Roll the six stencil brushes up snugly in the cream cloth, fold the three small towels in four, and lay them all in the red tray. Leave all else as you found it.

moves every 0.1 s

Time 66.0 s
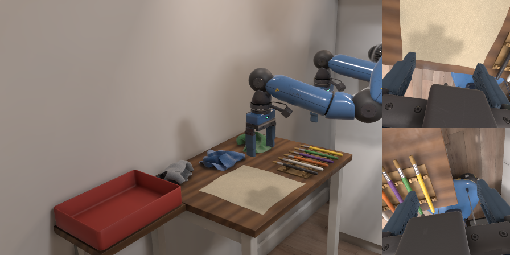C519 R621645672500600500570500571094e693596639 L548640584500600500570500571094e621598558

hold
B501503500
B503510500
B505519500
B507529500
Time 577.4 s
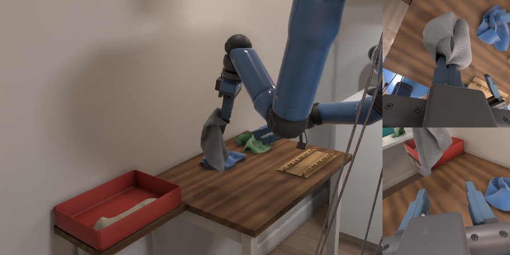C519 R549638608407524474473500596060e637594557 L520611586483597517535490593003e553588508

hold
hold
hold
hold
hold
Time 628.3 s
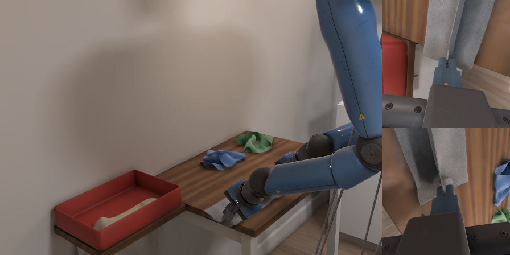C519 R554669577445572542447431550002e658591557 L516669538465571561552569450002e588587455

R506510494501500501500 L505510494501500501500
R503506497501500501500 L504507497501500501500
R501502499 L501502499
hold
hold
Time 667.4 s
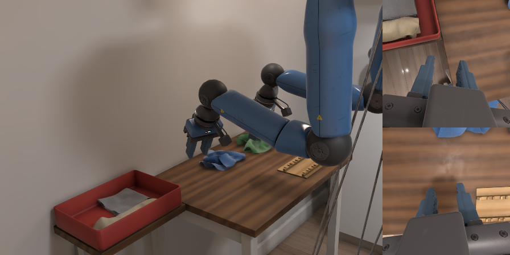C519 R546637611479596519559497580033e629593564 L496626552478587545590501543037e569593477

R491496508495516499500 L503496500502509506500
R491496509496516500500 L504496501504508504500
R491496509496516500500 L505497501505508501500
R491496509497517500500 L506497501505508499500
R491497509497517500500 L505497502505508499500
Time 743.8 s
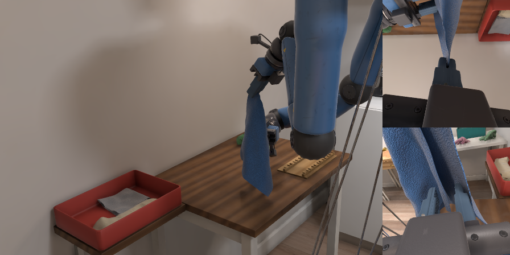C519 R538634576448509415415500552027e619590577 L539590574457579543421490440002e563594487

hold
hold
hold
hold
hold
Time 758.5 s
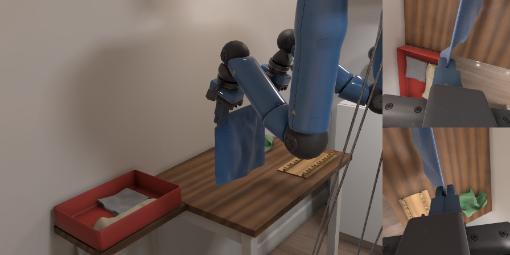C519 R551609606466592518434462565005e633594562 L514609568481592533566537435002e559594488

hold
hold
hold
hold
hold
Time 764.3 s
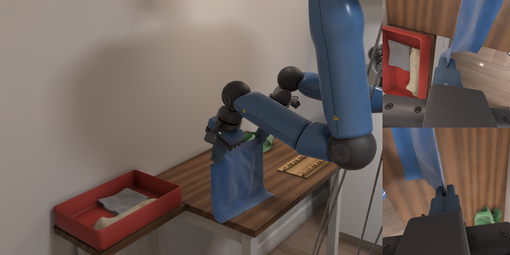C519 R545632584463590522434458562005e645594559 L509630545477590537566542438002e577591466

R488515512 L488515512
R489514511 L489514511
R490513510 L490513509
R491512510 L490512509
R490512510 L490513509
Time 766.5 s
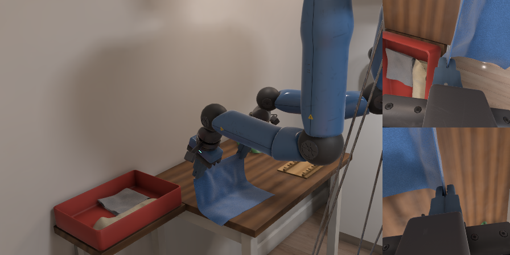C519 R532650596463590522434458562005e630594562 L496647558477590537566543438002e565594479

hold
hold
hold
hold
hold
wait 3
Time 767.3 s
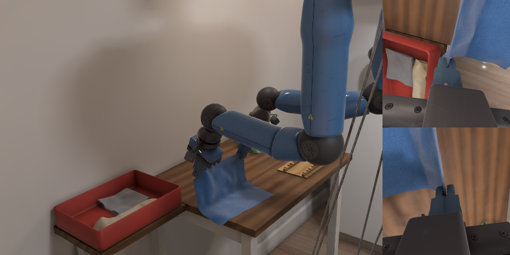C519 R532650596463590522434458562005e630594562 L496647558477590537566543438002e565594479

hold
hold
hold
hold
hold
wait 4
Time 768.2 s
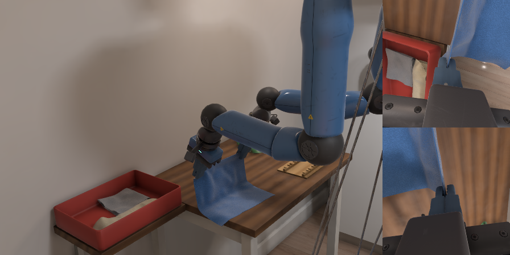C519 R532650596463590522434458562005e630594562 L496647558477590537566543438002e565594479

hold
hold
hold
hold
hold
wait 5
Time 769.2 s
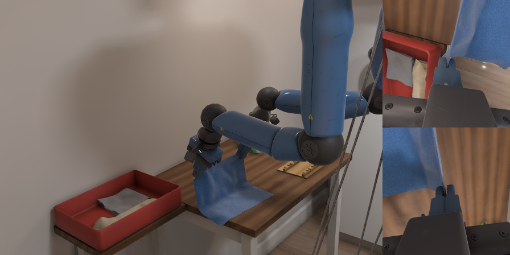C519 R532650596463590522434458562005e630594562 L496647558477590537566543438002e565594479

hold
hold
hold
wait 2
R503502495502500502500 L502503497501500502500
R507505491503500504500 L505507494503501504500
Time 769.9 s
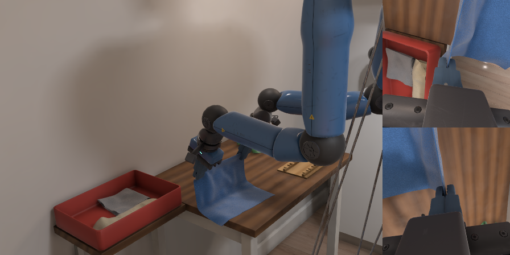C519 R533651595462589524435456561005e632594561 L496648558475589538565544438002e566594478

R509506489504501505500 L506508492504501504500
R509506489504501506500 L506507491505500504500
R509506488504501505500 L507509491504500505500
R509508489504500505500 L507510492504501505500
R511510489504500505500 L508512492504501505500
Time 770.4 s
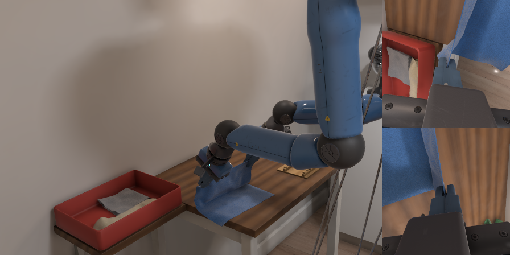C519 R538654589454583531440445558005e642594559 L500653553469583546560555441002e573593471

R512513488504500505500 L510514490505500505500
R513514487505500505500 L511516489505500505500
R514514487505500505500 L511517489505500505500
R513514487504500505500 L511516489505500505500
R512514488504500505500 L511516490505500505500
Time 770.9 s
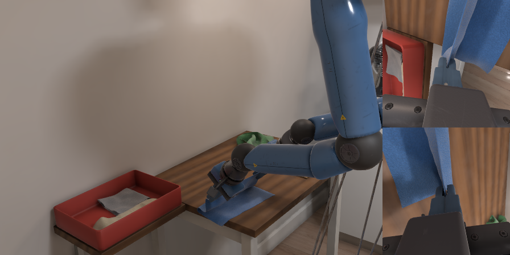C519 R545662582446575538446435553005e652593560 L506662547461575553554565447002e581590463

R511515490503500503500 L509515491503500503500
R508514492502500502500 L507514492502500502500
R507513493502500502500 L506513493502500502500
R508513493 L507513493
R508513493501500501500 L507513494501500501500
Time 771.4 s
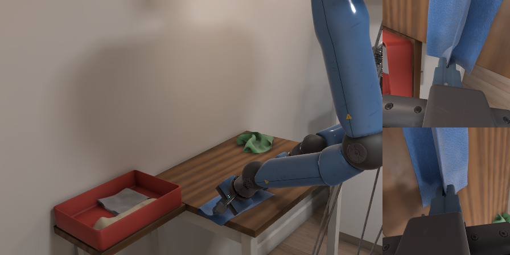C519 R549670577443571541449431551005e654592562 L510670543459572556551569449002e583589461

R507512494502500501500 L506512494502500502500
R504507497501500501500 L504507496
R501502499
hold
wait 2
R499499502500500500510 L498498501500500500506
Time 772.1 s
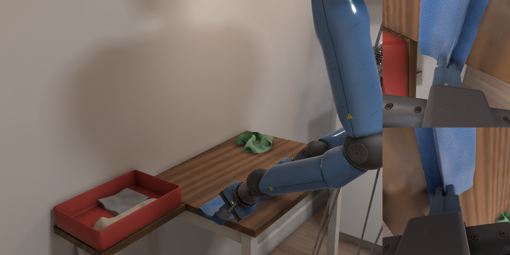C519 R551672576443570542450429550005e654592562 L511672542458571557550571450002e584589460

R497497503 L497497502500500500511
R497497502 L497497503
R498497502500500500517 L498497502500500500518
R499497502 L499497502
R500496500 L500497500
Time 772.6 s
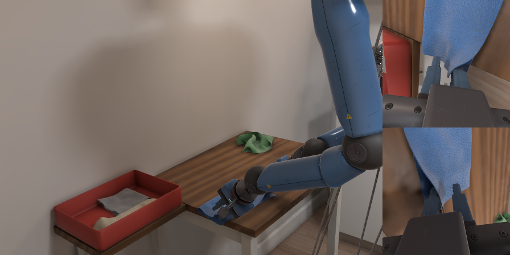C519 R549671577442570542450429550022e653592562 L510671543458571557550570450020e583589461

R504496496 L503497497
R508496492 L506497494
R511495489 L509497492
R513495488 L510496490
R513496488 L510496490
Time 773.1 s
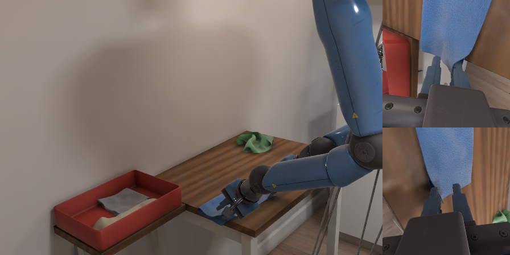C519 R554669573443570542450429550022e658591565 L514669540458571557550570450020e587587457

R510495490500500500503 L507495493500499499503
R507493496499499500503 L502493497499498493500
R505490501497499499504 L497489501497496488505
R505489504497499499500 L494485502496495485500
R506488505497498499506 L492483502496495484500
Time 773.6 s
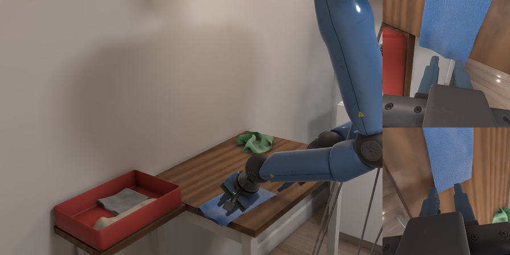C519 R558665571443572539449431551026e663590566 L515665538464577553561562451025e588587458

R506487506497498499500 L491482503497495484500
R507488506497498499500 L491482503497495485505
R506489505497499499500 L492485502496496484500
R506490505497499499500 L493488502496495484500
R504492505497499500500 L493494501497493485500
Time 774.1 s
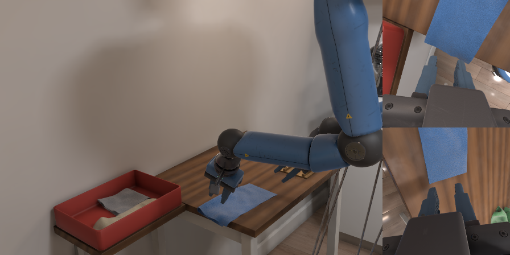C519 R562658574443575533445436554028e670588564 L510655539487589544582535455030e582591468

R503494505497499500503 L494500499498491486500
R502496505498499500500 L494503499498489486500
R502496505498499500500 L494503499497489486503
R502496505498499500500 L494503499497489487500
R502495505498499500500 L494503499498489487505
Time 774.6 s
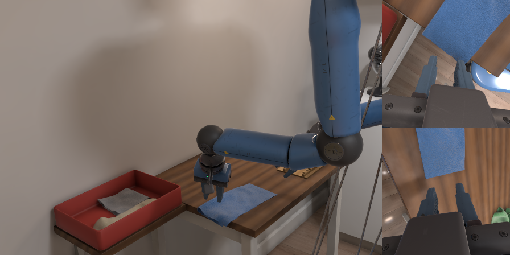C519 R563655577442577528444438555031e673586559 L506656539502592539595510472030e573593476

R502496505497499499500 L495503500498490486500
R501496505497499499500 L494502500497490486506
R501496505498499500500 L494503499497489487500
R501496505498499500500 L494503499498489487500
R501496505498499500500 L495503499498490486500
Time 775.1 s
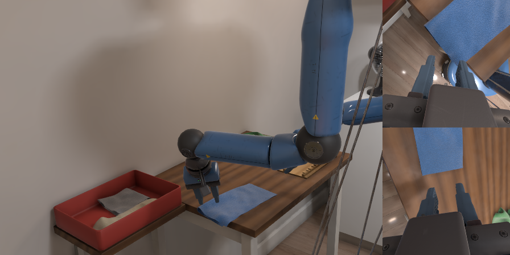C519 R564653579442578524443441557031e674586554 L503658539517591537598486490036e563594482

R501496506498499500500 L495503499498490486500
R501496506497499500500 L494503500498489487500
R500496505497499500500 L494503500497489487503
R500497505498499499500 L494503499497490486500
R500497506498499499500 L494504499498489486505
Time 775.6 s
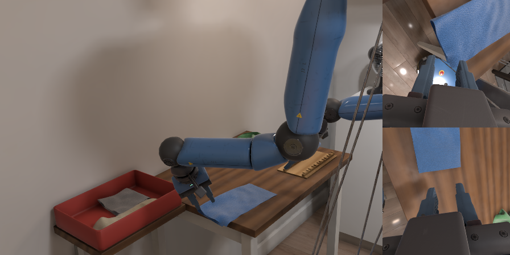C519 R564651583442580518441444559031e672586549 L500660538534586539590458512037e552593486

R500497506498499500500 L495504499498489487500
R500496506498498501500 L495505499497490487500
R500497505497498500500 L494505499497490487500
R499497505497499499500 L494505500498489487500
R499497506498499500500 L494506499498489486500
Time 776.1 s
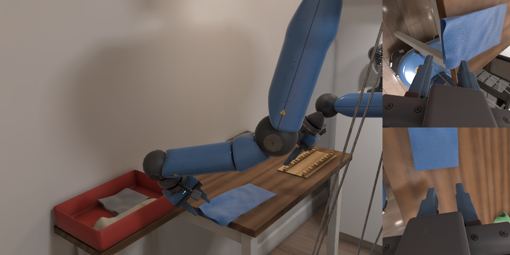C519 R564650586442581513439447560031e669587545 L497663538547577544572438532041e541591489

R500498506498499500500 L494506499498489486503
R499498505497499499500 L494506499497489487500
R499498505 L495506499498490488500
R499499503499500500500 L497504499499494493500
R500500501
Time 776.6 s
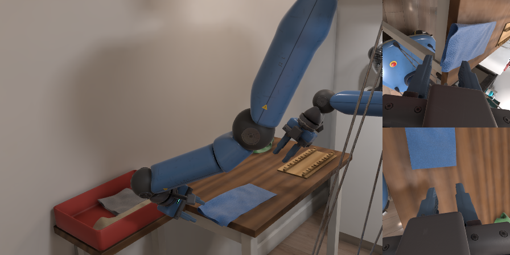C519 R563649588442581509438450561031e665588543 L494666538555567550549426545044e529587491

hold
hold
hold
hold
hold
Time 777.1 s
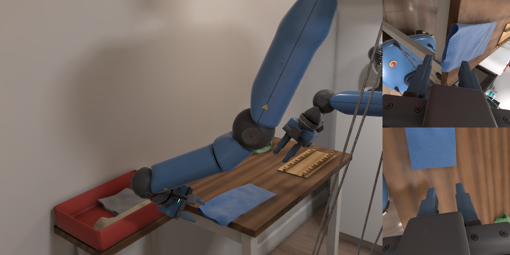C519 R564649589442581509438450561031e665588543 L494666538554567550550426545044e529587491

hold
L505508505500500499505
L510515509500501499509
L511517511
L510516511500501500512
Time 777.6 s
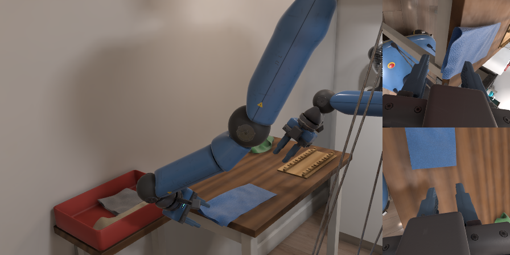C519 R564649589442581509438450561031e665588543 L498672541556567550549425545058e527586493

L511514511
L511512511
L511508511
L512504511
L513503511
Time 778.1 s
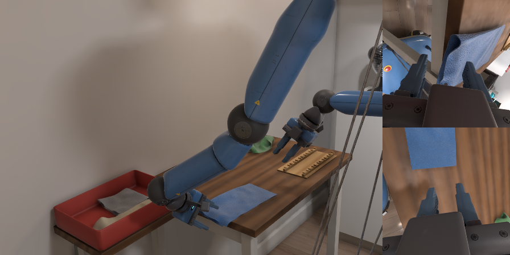C519 R564649589442581509438450561031e665588543 L504677548556566549550425544058e527586496

L511502511
L510502509
L509501507500500500493
L504498504
L500495500500500500487
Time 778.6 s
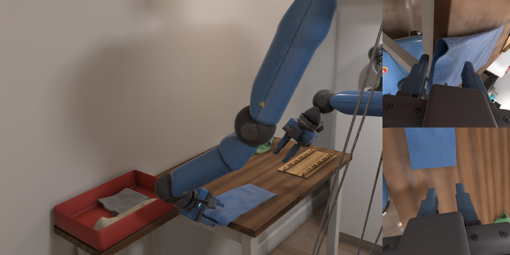C519 R564649589442581509438450561031e665588543 L508677551556567549550426545047e531587497

L499493498
L499492498500500500493
L498493499
L499494498500500500492
L499497498
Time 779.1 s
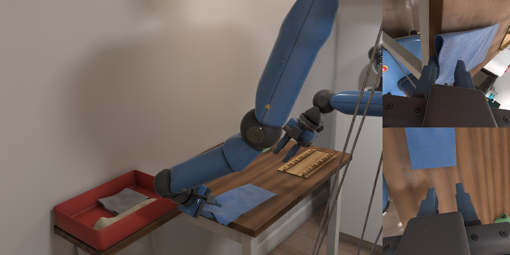C519 R564649589442581509438450561031e665588543 L508674550556567549550426545030e534589495

L498499499500500500492
L498500499
L498500499500500500492
L498500499
L498500498500500500486
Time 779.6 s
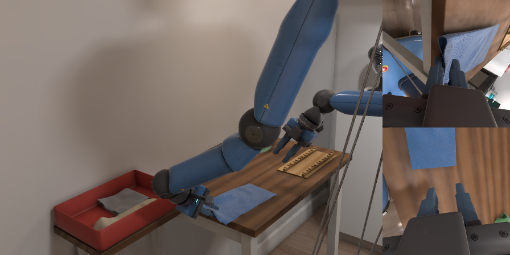C519 R564649589442581509438450561031e665588543 L507674550556567549550426545007e533588495

L498502497
L498504498
L499503499
L499502499
hold
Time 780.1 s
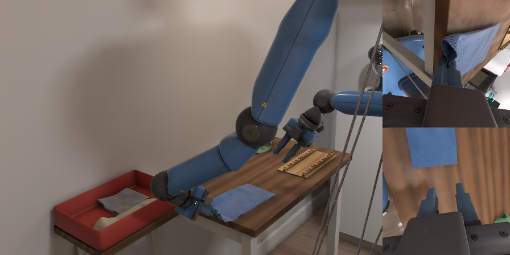C519 R564649589442581509438450561031e665588543 L506674549556566550549425544003e531587495

hold
hold
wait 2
L500497501
L501491502499501502500
L503485503
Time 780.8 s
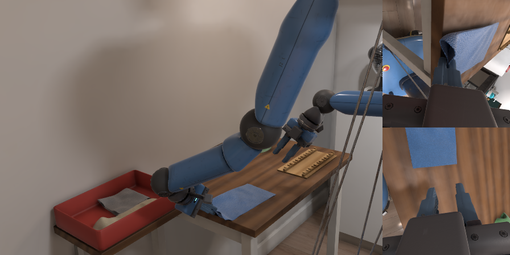C519 R563649589442581509438450561031e665588543 L506672550556568548551426545003e534589494

L504480503500499501500
L505477504500499501500
L505477504
L504476505499500500500
L504476505499499500500
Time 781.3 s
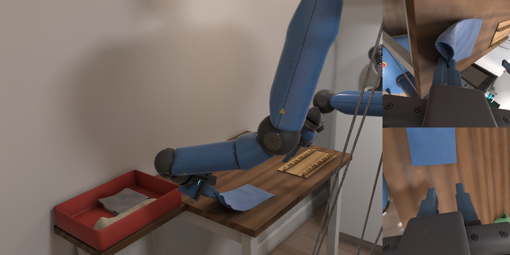C519 R564649588442581509438450561031e665588543 L508659552554569548552428546003e544592491

L504476505
L504476504500499501500
L503474504499498501500
L503472504499497501500
L503471504499497501500
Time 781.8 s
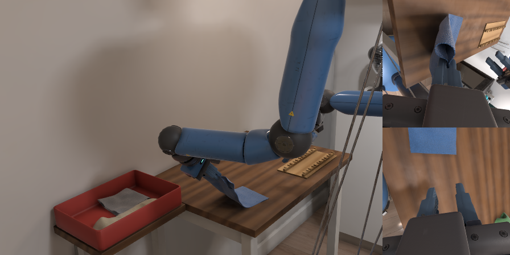C519 R564649589442581509438450561031e665588543 L510645554550571549551430549003e550593488

L502471505499497501500
L502471505499497501500
L502471505499496501500
L502471504499496501500
L502472504499497501500
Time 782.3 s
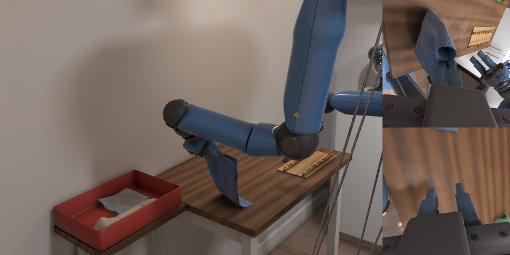C519 R564649589442581509438450561031e665588543 L511629557545574551550432555003e554593487

L501473504499497501500
L499474503499496500500
L495477503499495500500
L491479503498495501500
L487480502499494501500
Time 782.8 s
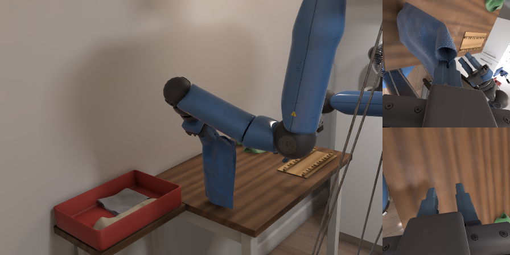C519 R564649589442581509438450561031e665588543 L509616558539576552546435560003e552593488

L486481502499494501500
L485482502499494501500
L483482502499494501500
L483482501499494500500
L482484501499494500500
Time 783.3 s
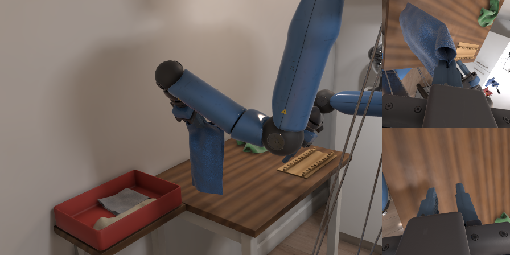C519 R564649589442581509438450561031e665588543 L501607559533577555540436566003e546592491

L483486502498494501500
L483488502498494501500
L483491501499494501500
L482495500500494500500
L482498500499494500500
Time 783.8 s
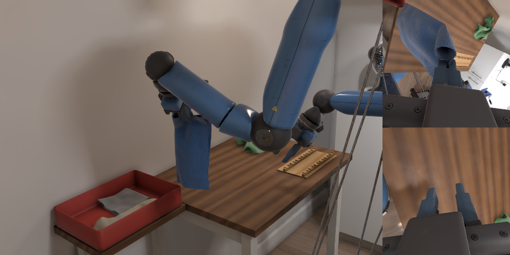C519 R564649589442581509438450561031e665588543 L491601560526578557533438571003e540590494

L481498500499494501500
L481498499499494501500
L482497499499494500500
L482498499499494500500
L481498499499494501500
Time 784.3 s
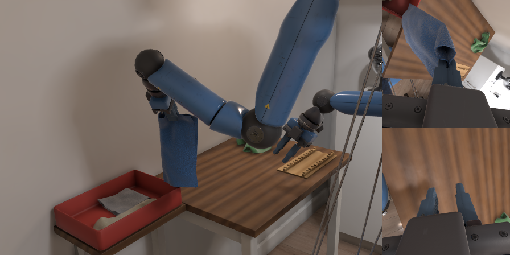C519 R564649589442581509438450561031e665588543 L480600559518580558524440576003e535589495

L480498499499494501500
L482499499499494501500
L489499500
L496499500
hold
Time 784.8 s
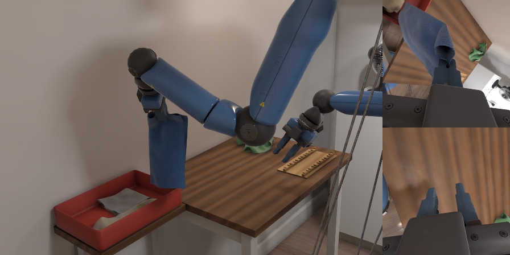C519 R564649589442581509438450561031e665588543 L473600559514580558520441578003e531587496

hold
hold
B499505500
B498514500
B496525499
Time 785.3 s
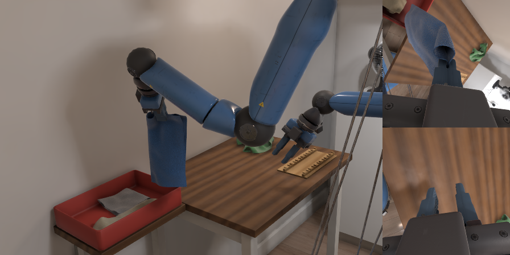C519 R562649586442581508439450561031e664588541 L472600557513581557520441578003e530587494

L498500496501500499500 B495534499
B494540499
B493545499
B492547499
B493547499
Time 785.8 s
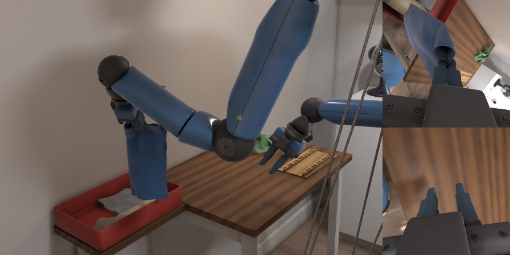C519 R548649566443581509439450561031e651588522 L458600537514580558520440577003e517587475

B493543499
B494539498
B495533499
B496525499
L501500502 B497516500
